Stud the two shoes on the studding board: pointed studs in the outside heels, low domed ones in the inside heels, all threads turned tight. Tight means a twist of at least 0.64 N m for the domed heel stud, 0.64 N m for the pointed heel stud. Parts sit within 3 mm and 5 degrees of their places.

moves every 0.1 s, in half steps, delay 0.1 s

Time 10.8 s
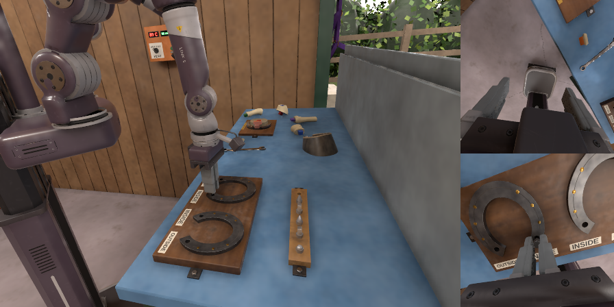C524 R485585388500600500465500406012e467460390 L466539518500600501553500415094e410447495

hold
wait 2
R498498501
R500500502
R500502502
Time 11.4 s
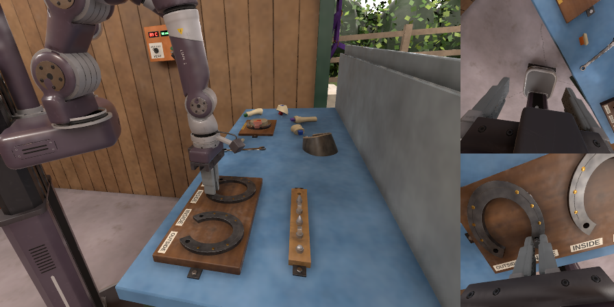C524 R485586388500600500465500406012e468461390 L465539518500600501553500415094e410447495

R498502501
R496502499
R498500500500508500500
R498500500500548500500
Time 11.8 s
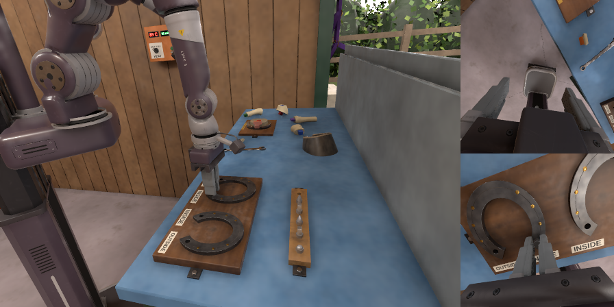C524 R485586388500600500463500407012e468461390 L465539518500600501553500415094e410447495

R498502500500594500500
R498502500500618500500
R498502501500622500500
R498502501500624500500
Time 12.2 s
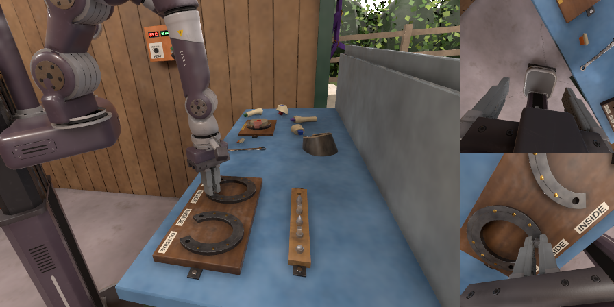C524 R485586388501600500409501458012e468461390 L465539518500600501553500415094e410447495

R498502501500624502500
R498502501500624502500
R498502500498624500500
R498502500498624500500
